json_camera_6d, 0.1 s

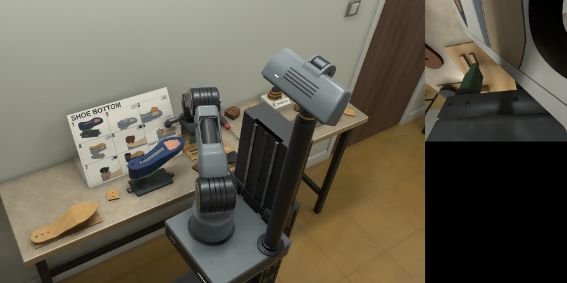R -102 -24 1877, -7 74 67, -54 -59 60, 60. Base. Camera 1293, 7 -74 -67
{"arm": {"position": [-0.102, -0.024, 1.877], "rotation": [-0.836, 0.321, -0.446, -0.545, -0.589, 0.597], "gripper": 0.060}, "base": [0.000, 0.000, 0.000]}

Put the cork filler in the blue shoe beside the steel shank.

{"arm": {"position": [-0.105, -0.009, 1.890], "rotation": [-0.835, 0.321, -0.446, -0.545, -0.590, 0.596], "gripper": 0.060}, "base": [0.000, 0.000, 0.000]}
